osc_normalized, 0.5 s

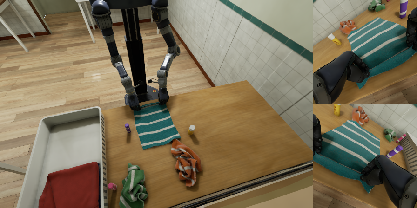R 561 -95 818, 1 17 -99, 100 0 1, 0, tips 14 38 125, 19 53 126, 4 51 125, -12 47 122, -27 49 109. L 557 80 818, 0 -17 -98, -100 0 0, 0, tips 15 -36 124, 20 -52 126, 5 -49 125, -12 -47 122, -28 -49 109. Base. Camera 1216 -117 1733, -58 15 -80, 26 97 -1

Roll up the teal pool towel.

[-0.011, -0.016, 0.093, 0.002, -0.060, 0.008, 1.00, 0.000, 0.000, 0.000, 0.000, 0.000, 0.000, 0.000, -0.006, -0.004, 0.000, 0.000, 0.000, 0.000, 0.000, 0.000, -0.002, 0.016, 0.099, -0.005, -0.072, -0.002, 1.00, 0.000, 0.000, 0.000, 0.000, 0.000, 0.000, 0.000, 0.000, 0.000, 0.000, 0.000, 0.000, 0.000, 0.000, 0.000, 0.000, 0.000, 0.000]
